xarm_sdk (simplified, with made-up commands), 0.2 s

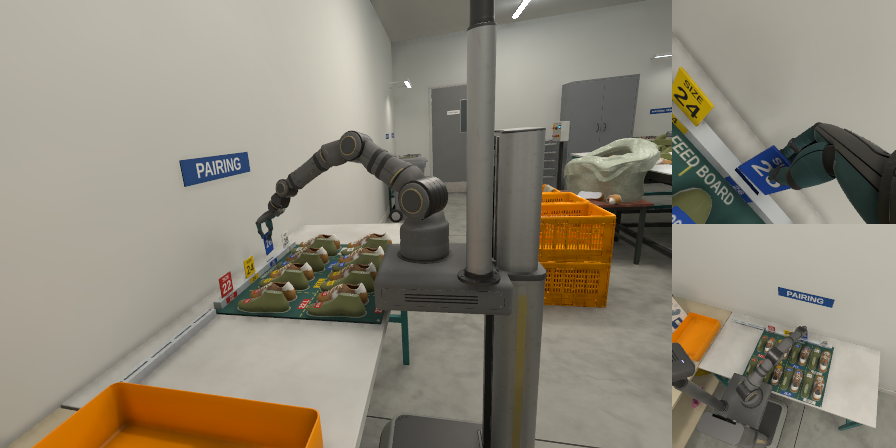R 639 -199 121, 2 -12 -99, 100 -1 2, 0, tips 13 33 105, 18 45 106, 4 46 106. Base. Camera 40 928 464, 27 -93 -24, -96 -25 -9
arm.set_servo_cartesian([639.1, -199.5, 120.5, 178.6, 6.7, 89.5])
arm.set_gripper_position(5)
arm.move_thumb(13.0, 32.6, 105.1)
arm.move_index(18.3, 45.4, 105.6)
arm.move_middle(3.9, 46.0, 106.1)
base.move(0.0, 0.0, 0.0)

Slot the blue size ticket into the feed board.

arm.set_servo_cartesian([648.5, -208.4, 107.0, 178.4, 6.8, 89.4])
arm.set_gripper_position(0)
arm.move_thumb(13.7, 38.4, 103.5)
arm.move_index(17.9, 41.7, 104.3)
arm.move_middle(3.9, 43.7, 105.3)
base.move(0.0, 0.1, 0.0)
